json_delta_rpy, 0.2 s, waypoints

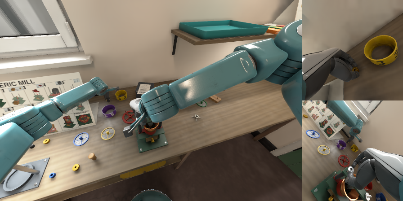R 410 50 169, 3 2 -100, 86 51 4, 6, tips 18 31 107, 19 60 108, 7 46 63. L 678 308 22, 1 1 -100, -86 -51 -1, 14, tips 15 -34 124, 24 -62 125, 6 -62 125. Base. Head 0 45. Camera 166 0 523, 71 0 -71, 0 -100 0

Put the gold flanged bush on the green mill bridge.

{"right": {"position": {"x": 0.5, "y": 1.1, "z": -4.0}, "grip": 0.00, "thumb": {"thumb_x": 0.6, "thumb_y": 8.3, "thumb_z": -4.7}, "index": {"index_x": 1.7, "index_y": -10.7, "index_z": -6.0}, "middle": {"middle_x": 0.0, "middle_y": 0.0, "middle_z": -0.1}}, "left": {"position": {"x": 0.0, "y": 0.0, "z": 0.2}, "grip": 0.00, "thumb": {"thumb_x": -0.1, "thumb_y": -8.7, "thumb_z": -2.6}, "index": {"index_x": -0.1, "index_y": 2.4, "index_z": -0.6}, "middle": {"middle_x": 0.0, "middle_y": 4.2, "middle_z": -1.6}}}
